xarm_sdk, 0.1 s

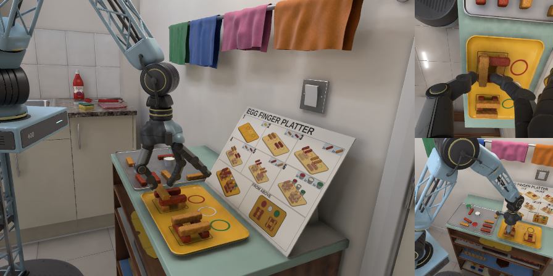R 602 -214 942, 2 1 -100, 91 41 2, 25, tips 0 -25 176, 30 125 157, 0 23 178, -30 125 157. Camera 673 -961 1277, 6 96 -27, 100 -5 5
arm.set_servo_cartesian([601.5, -214.3, 942.5, 178.6, 0.2, 114.2])
arm.set_gripper_position(139)
arm.move_thumb(0.0, -25.0, 175.9)
arm.move_index(30.3, 125.1, 156.5)
arm.move_middle(0.0, 23.1, 178.0)
arm.move_ring(-30.3, 124.8, 156.7)

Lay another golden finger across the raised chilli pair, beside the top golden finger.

arm.set_servo_cartesian([602.0, -193.7, 956.4, 178.6, 0.1, 114.2])
arm.set_gripper_position(141)
arm.move_thumb(0.0, -25.5, 175.9)
arm.move_index(30.3, 124.2, 156.9)
arm.move_middle(0.0, 22.8, 177.8)
arm.move_ring(-30.3, 125.7, 156.8)
